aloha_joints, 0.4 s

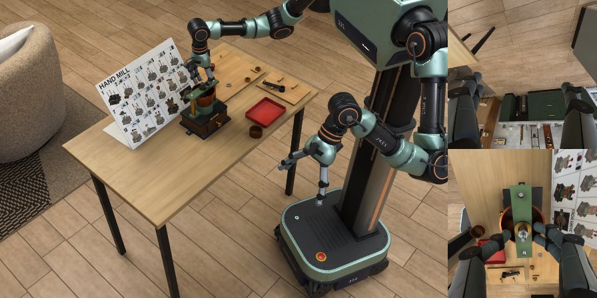R joints 16 27 84 27 -101 62, 495 -409 219, 0 1 -100, 43 -90 -1, 37, tips 0 -28 146, 12 26 147, -12 27 147. L joints 7 36 133 31 -108 -58, 470 333 410, 44 8 -89, -18 98 0, 126, tips 0 75 145, 12 -74 147, -12 -74 147. Torso joints 920. Base. Camera 937 993 1382, -24 -64 -73, -93 37 -2
[0.125, 0.628, 2.314, 0.534, -1.881, -1.011, 1.00, 0.000, 0.075, 0.145, 0.012, -0.074, 0.147, -0.012, -0.074, 0.147, 0.284, 0.468, 1.462, 0.467, -1.756, 1.079, 0.29, 0.000, -0.028, 0.146, 0.012, 0.026, 0.147, -0.012, 0.027, 0.147, 0.920, 0.000, 0.000, 0.000]

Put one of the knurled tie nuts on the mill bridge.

[0.125, 0.627, 2.314, 0.534, -1.881, -1.011, 1.00, 0.000, 0.075, 0.145, 0.012, -0.074, 0.147, -0.012, -0.074, 0.147, 0.297, 0.494, 1.519, 0.499, -1.822, 1.104, 0.32, 0.000, -0.029, 0.146, 0.012, 0.029, 0.146, -0.012, 0.027, 0.146, 0.920, 0.000, 0.000, 0.000]
